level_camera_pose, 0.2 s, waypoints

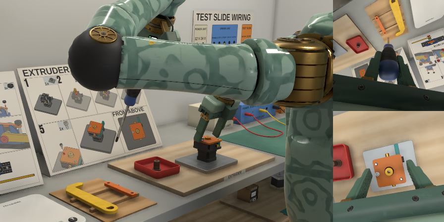R 128 353 1285, -27 93 26, 71 0 71, 70. L -56 159 1002, -28 92 26, -95 -24 -19, 29. Base. Camera 450, 1 22 98, 100 -4 0
R532588571473593526571500571070 L486540500472592526405476481029 B500500500

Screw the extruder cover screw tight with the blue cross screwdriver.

R532584572472593524571503571070 L486540500472592526405476481000
